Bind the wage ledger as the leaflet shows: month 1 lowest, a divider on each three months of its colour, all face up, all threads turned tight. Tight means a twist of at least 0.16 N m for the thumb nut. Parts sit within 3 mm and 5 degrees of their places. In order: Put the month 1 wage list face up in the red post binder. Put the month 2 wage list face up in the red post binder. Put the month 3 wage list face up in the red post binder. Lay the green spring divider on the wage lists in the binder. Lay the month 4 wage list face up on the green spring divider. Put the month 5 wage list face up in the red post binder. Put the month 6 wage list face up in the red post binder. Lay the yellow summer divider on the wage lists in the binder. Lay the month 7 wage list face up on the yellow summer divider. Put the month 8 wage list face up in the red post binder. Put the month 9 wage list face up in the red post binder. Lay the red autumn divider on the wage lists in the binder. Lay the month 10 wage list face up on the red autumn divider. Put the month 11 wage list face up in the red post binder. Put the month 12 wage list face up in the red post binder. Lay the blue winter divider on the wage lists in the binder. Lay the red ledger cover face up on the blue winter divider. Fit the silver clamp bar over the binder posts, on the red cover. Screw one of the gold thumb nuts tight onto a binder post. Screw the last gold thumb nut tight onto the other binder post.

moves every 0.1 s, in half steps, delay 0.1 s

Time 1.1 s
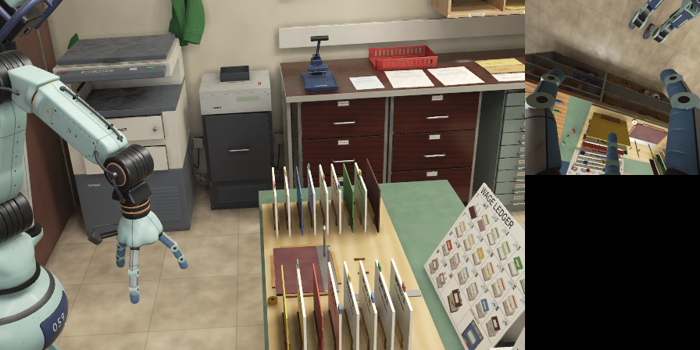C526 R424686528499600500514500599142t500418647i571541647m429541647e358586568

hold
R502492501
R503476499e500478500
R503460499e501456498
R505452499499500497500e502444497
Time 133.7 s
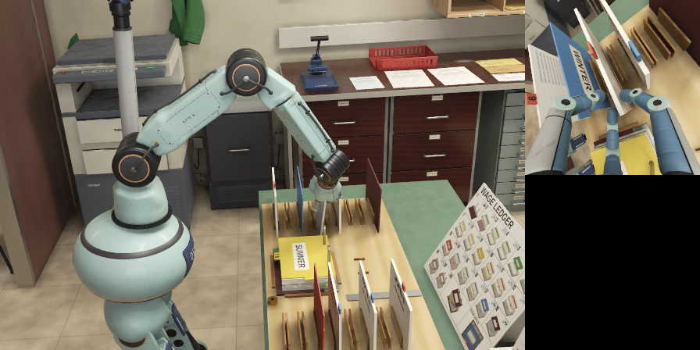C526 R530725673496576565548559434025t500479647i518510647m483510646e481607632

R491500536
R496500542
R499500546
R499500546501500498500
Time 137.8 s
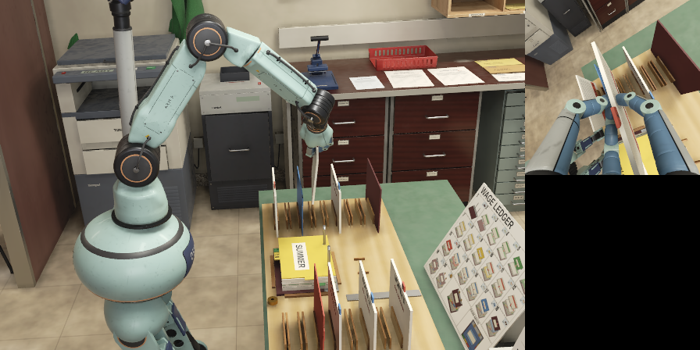C526 R529680680502577563552553433001t500493645i509507647m494501644e455584634

R505444471477504480500
R507466481473504475500
R507478483471504474500
R507488483471504474500
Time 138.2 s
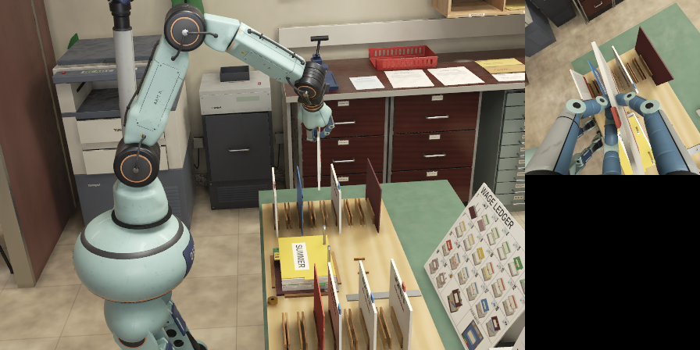C526 R531672674517586548557531424001t500493645i509507647m494501644e443578634

R506494485474504473500
R505500484475504472500
R506504482476502470500
R506510482479502469500
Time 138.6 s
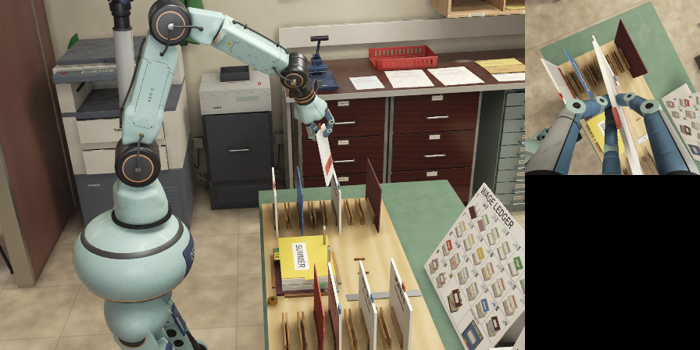C526 R533672670537588531559504419001t500493645i509508646m493500644e435575635

R506516482481502466500
R505522480483500465500
R503528479485498466500
R504534477486498464500
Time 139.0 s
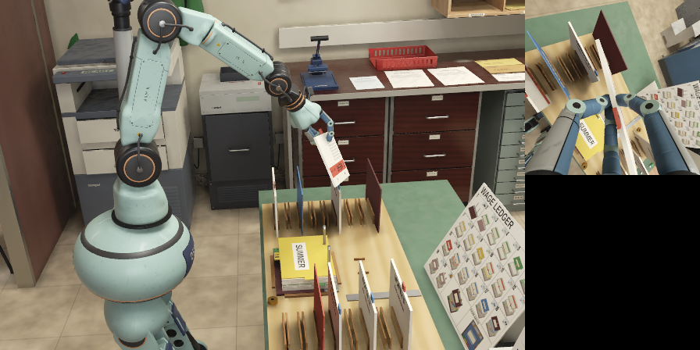C526 R535676666558579521557479420001t500493645i508508646m493500644e432574635

R504540477487498462500
R502546473489494463500
R502548469491492464500
R501546466492488465500
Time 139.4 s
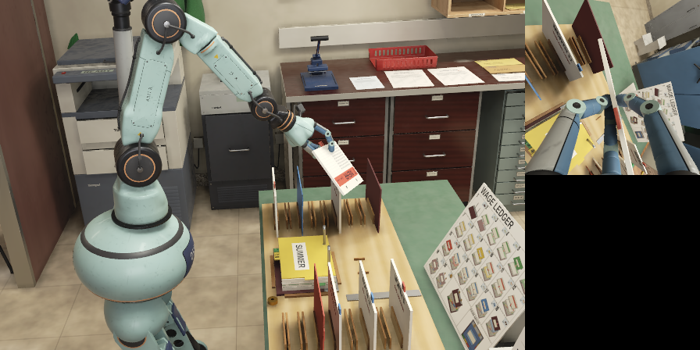C526 R536684661575564518552460424001t500493645i508508646m493500644e438576636

R499546462495484465500
R495546458499480467500
R492544454500478468500
R486540453504476470500
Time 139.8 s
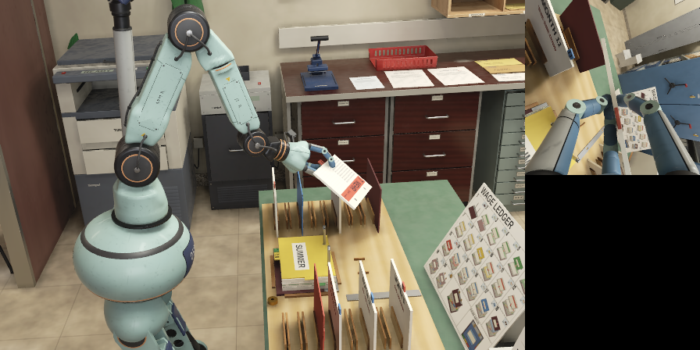C526 R535693653585545527550446432001t500493645i507508646m493499644e456584632

R480540451504474472500
R469540450505474471500
R460540449507474472500
R453542450508476470500i475480478
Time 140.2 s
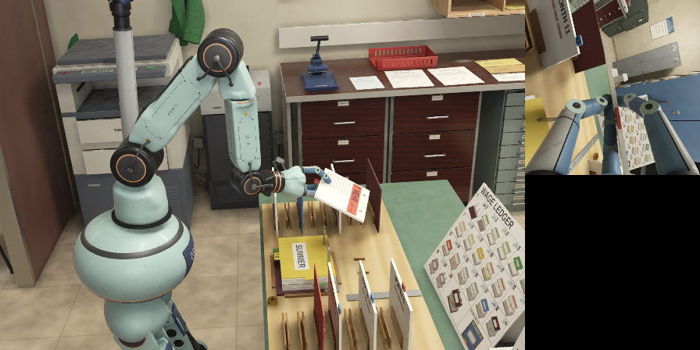C526 R530701643586526545550438439001t500493645i507508646m493499644e474601614

R446542450508476470500
R433548452508476470500
R426552457510478471500m525492482
R425556466509482477500i475479478
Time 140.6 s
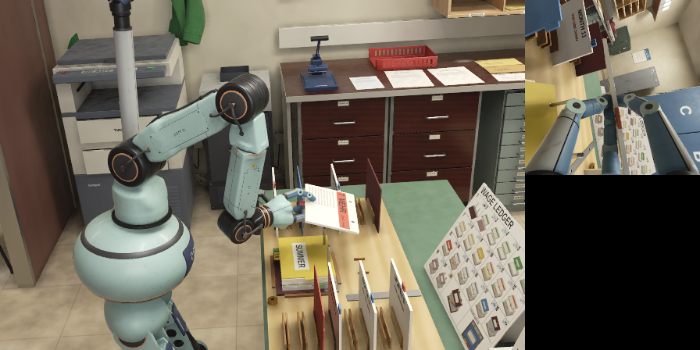C526 R517710633580505560547432443001t500493645i507508646m492499644e481625588

R431556476505488484500
R448548490501494491500i478477478m525492481
R468536500i480476479m526493481
R485520503
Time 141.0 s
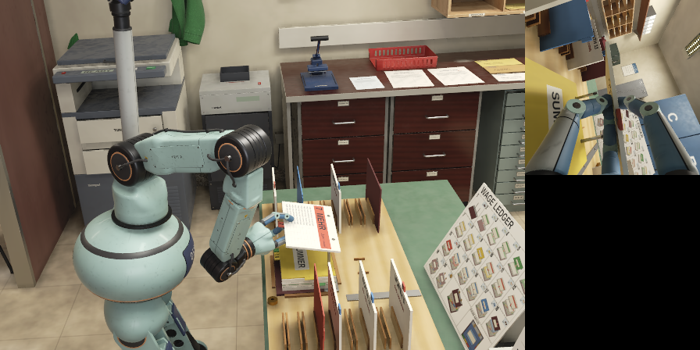C526 R503721629575494566544430444001t500493645i504510646m492498643e479643574

Ri480475479
Ri481475479m526494481
hold
Ri481474479
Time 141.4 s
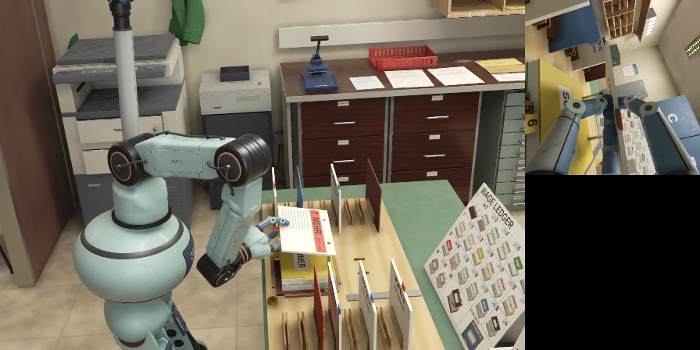C526 R502722629575495566544430444001t500493645i505509646m493498643e479643573

R500504500496500495500
R500510500492500491500m526495481
R500516500489500487500i481474479
R499518502489502487500
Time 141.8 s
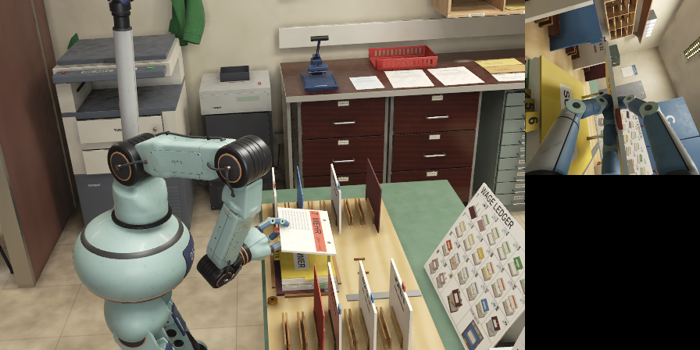C526 R502724629575494566540424448001t500493645i505509646m493498643e480646573

R499516502491502488500i481473479m526496482
R498516499492500491500
R498516499i482473479
R500516500
